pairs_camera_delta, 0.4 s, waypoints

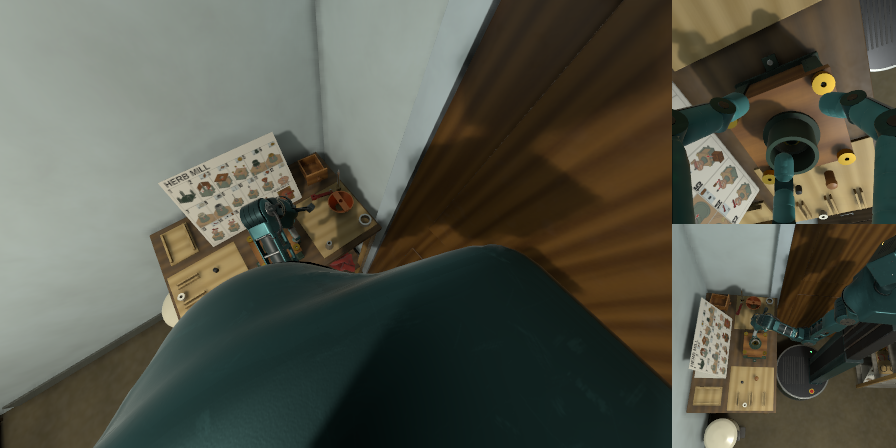R -167 21 768, -2 44 90, -31 85 -43, 66, tips 0 -41 152, 36 21 152, -36 21 152. Base. Camera 1662, 0 -45 -89

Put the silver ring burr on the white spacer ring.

position x=+112 y=-26 z=+46 rotation rx=-0.3 ry=+13.3 rz=+25.4 grip=-1 thumb thumb_x=+0 thumb_y=+0 thumb_z=+0 index index_x=+0 index_y=+0 index_z=+0 middle middle_x=+0 middle_y=+0 middle_z=+0 | base forward=+0 left=+0 turn_left=+0.0
